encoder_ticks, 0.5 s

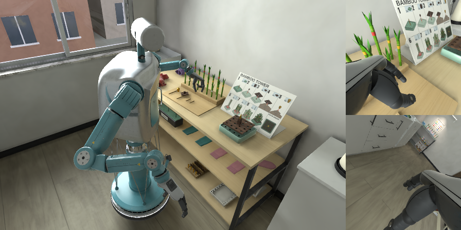R joints -30 41 35 129 29 -74 41, 324 -502 58, -1 -1 -100, 82 -58 0, 96, tips 15 -12 123, 21 106 124, 4 106 125. L joints -28 49 39 124 70 -63 42, 380 405 123, 13 -57 -81, -90 -41 14, 20, tips 15 -22 124, 15 -71 125, 6 -43 74. Torso joints 295. Base. Camera 372 -1024 879, -10 81 -57, 99 14 2
1703,2519,2450,3516,2380,1205,2510,96,15,-12,123,21,106,124,4,106,125,1731,2609,2496,3461,2849,1334,2531,20,15,-22,124,15,-71,125,6,-43,74,295,0,0,2048

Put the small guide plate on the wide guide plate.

1704,2520,2448,3516,2378,1204,2511,96,15,-12,123,21,106,124,4,106,125,1648,2469,2686,3256,3142,1286,2001,20,15,-22,124,15,-72,126,6,-44,74,296,0,0,2048
